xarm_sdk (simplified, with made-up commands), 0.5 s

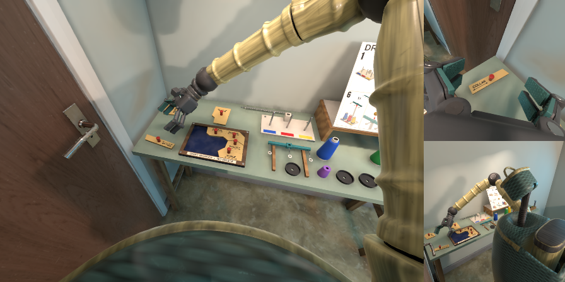R 607 272 911, -40 68 -61, 86 51 0, 112. Camera 128 12 1360, 66 10 -74, 15 -99 0
arm.set_servo_cartesian([607.2, 271.8, 911.1, 179.7, -52.5, 121.0])
arm.set_gripper_position(847)

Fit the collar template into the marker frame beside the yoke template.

arm.set_servo_cartesian([598.3, 288.5, 894.0, 179.9, -52.5, 124.7])
